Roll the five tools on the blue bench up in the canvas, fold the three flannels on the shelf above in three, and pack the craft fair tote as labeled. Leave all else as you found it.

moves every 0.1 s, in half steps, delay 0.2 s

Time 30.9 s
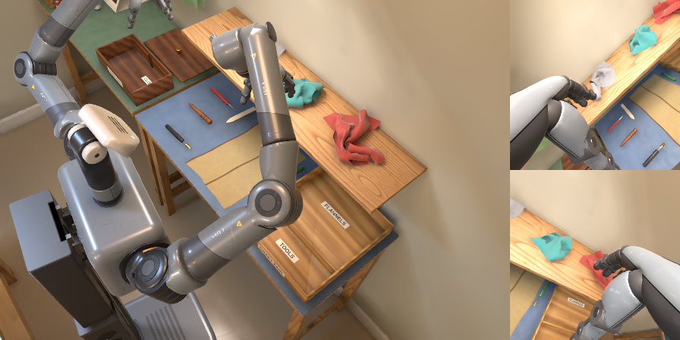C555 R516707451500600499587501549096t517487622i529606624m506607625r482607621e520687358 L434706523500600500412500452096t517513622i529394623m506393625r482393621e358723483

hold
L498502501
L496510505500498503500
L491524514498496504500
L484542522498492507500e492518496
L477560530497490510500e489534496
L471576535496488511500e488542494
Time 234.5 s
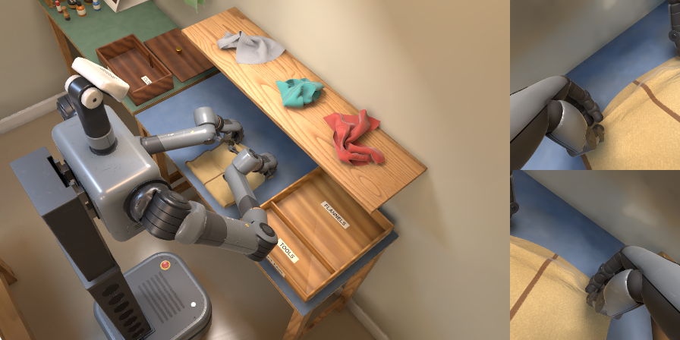C555 R524852491496600507579499562000t517543622i524556625m506555624r487550621e516783384 L496853527507600495421503438007t518463620i525441622m506436623r486437621e390811481

Lt500503501
hold
L500504500498498501500t500502501i500500501m500502500r500502499
Lt500499500m500503500
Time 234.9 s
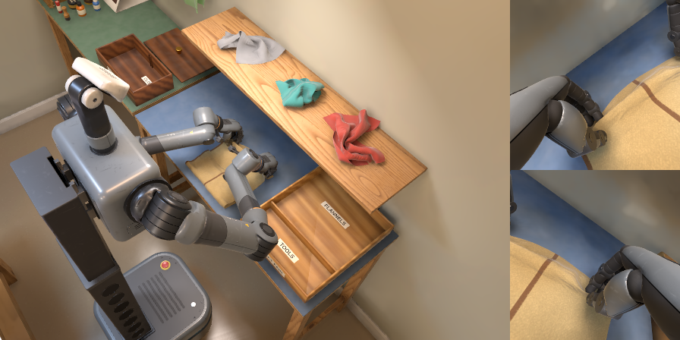C555 R524852491496600507579499562000t517543622i524556625m506555624r487550621e516783384 L495852526507600495421503438014t517469623i525440624m506437624r487443621e390811481

Lt501491498i500505499m500505499
Lt502481494i499511496m500508498r500501500
Lt502478492i499513495m500509497r500501500
Lt502483493i499510496m500508497r500502500
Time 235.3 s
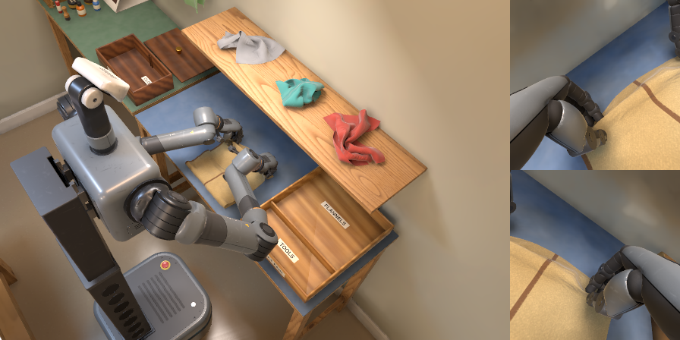C555 R524852491496600507579499562000t517543622i524556625m506555624r487550621e516783384 L495852526507600495422503438008t518466622i524442624m506439624r487444621e390811481

Li499510496
Lm500505499r500502500
Lt502485494i499511496r500502500
Li499512496m500505499
Lt502484494m500505498r500502500
Lt502483493i499513495m500506498r500502500
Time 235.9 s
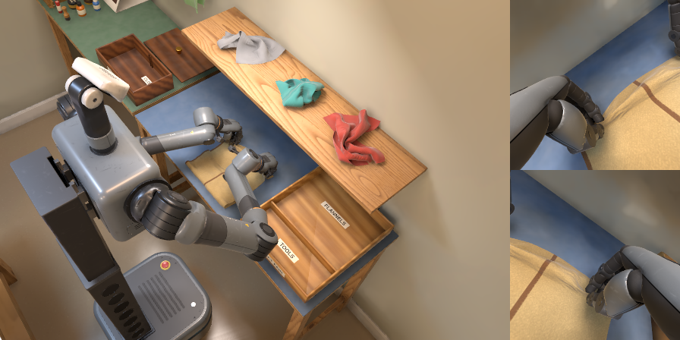C555 R524852491496600507579499562000t517543622i524556625m506555624r487550621e516783384 L495853526507600495422502438000t518460621i524445623m506445623r487447621e390811481

Li499513495r500502500
Lt502482493m500506498r500502500
R500498500 L500500500
R501496502 L500498500i499514495
R501494502 L501494502t502481492m500506497r500501500
R503490500 L502490503i499515494r500501500
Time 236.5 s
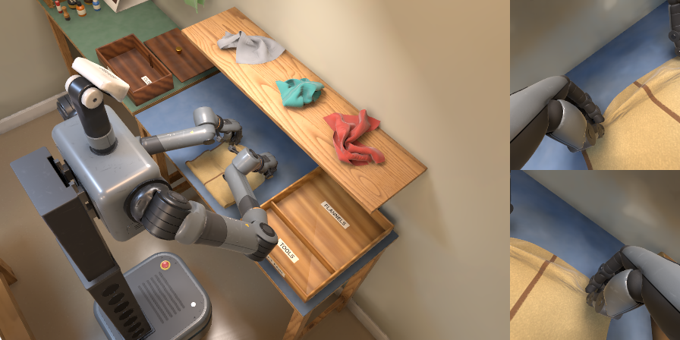C555 R524852491496600507579499562000t517543622i524556625m506555624r487550621e517783384 L495852526507600495422502438000t517459622i524445624m506447624r487450621e390811481

R504488502 L504486505i499515494m500506498r500502500
R506486505500500497500 L506486505
R510488507 L510488507502500499500
R512490509502500499500 L512488509t503479491i499515493m500506497
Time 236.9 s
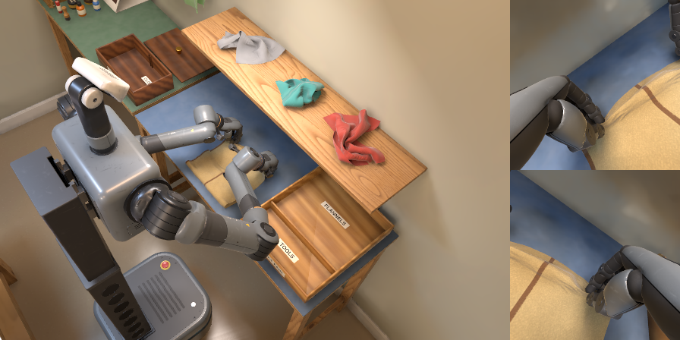C555 R525850491496600507579499562000t517543622i524556625m506555623r487550621e517783384 L496850527507600495422502438000t517460622i524446624m506448623r487451621e391811481

R513490510502500499500 L513490510503500498500
R513490510502500496500e506492508 L513492510
R512492509 L512492509500500497500i499516494
R510494507502502499500 L509492508500500497500
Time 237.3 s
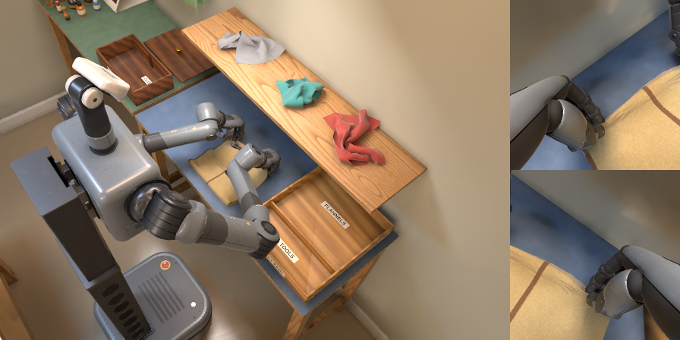C555 R527848493498600508579497562000t517543622i524556625m506555623r487550621e518782385 L498848529508600496422504438000t517460622i524446624m506449624r487452621e393810482

R506496505 L506496505
R504498502502500499500 L502498503502500499500m500506497
R501498502
Lt503478490i499516493
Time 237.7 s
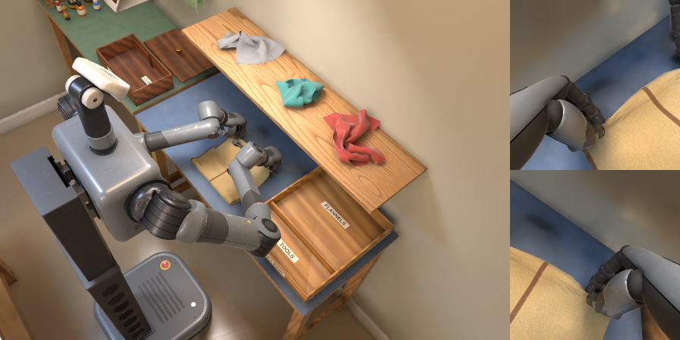C555 R529847495499600509579495561000t517543622i524556625m506555623r487550621e518781386 L500847530509599497422505438000t517461622i524446625m506449623r487452621e394810483

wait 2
R505500504 L505500504
R512500509 L512500509
R517500512 L517500512
R519500515 L520500517
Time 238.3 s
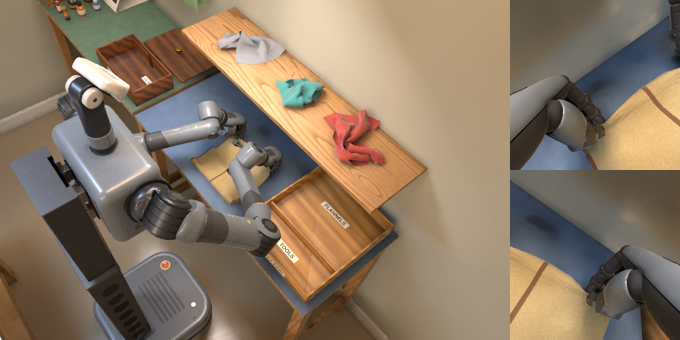C555 R529847495499600509579495561000t517543622i524556625m506555623r487550621e518781386 L500847530510599497422506438000t517461622i524446625m506449623r487452621e394810484

R523500517 L522500519
R525500519 L523498517e519488528
R525500519 L523500517e517486530
R523500517 L523500520
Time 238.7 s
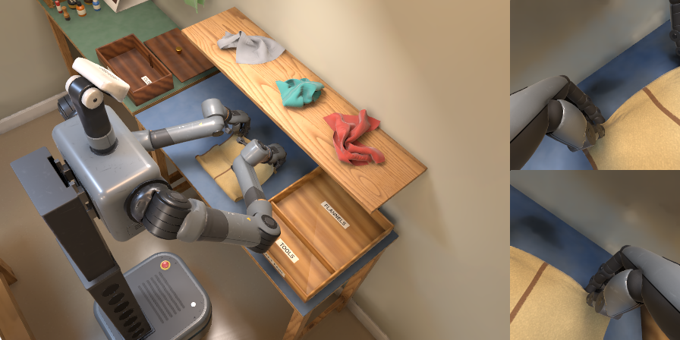C555 R533847498499600509579495561000t517543622i524556625m506555623r487550621e518780389 L504847534510599497422505438000t517461622i524446625m506449623r487452621e399809486

R523500517 L523500517
R522498516 L522498516
R519496515 L521498514
R518496514 L518494514502500499500
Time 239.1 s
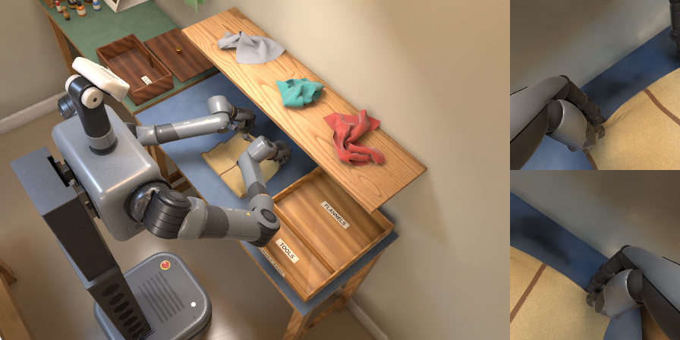C555 R538847502499600509579495561000t517543622i524556625m506555623r487550621e518779394 L509847538510599497422505438000t517461622i524446625m506449623r487452621e403806491

R510490507502500499500 L509488508
R501480502 L501480502503500498500
R494474495502500496500e512490489 L494476495
R488470491504500495500e511490484 L488472491502500496500
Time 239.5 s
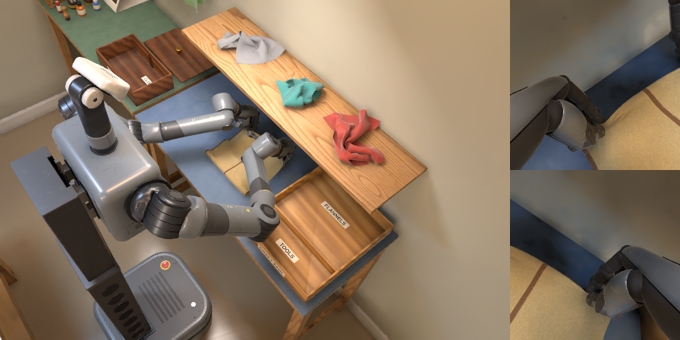C555 R542846505499600510579495561000t517543622i524556625m506555623r487550621e518779396 L513846540510599497422506438000t517461622i524446625m506449623r487452621e407805493

R486470488e508494481 L484468489502500496500
R485470486502500496500e507494480 L483470488502500496500
R482472486502502496500e507496480 L483472488505500496500
R482472486504502495500 L480472487505498496500
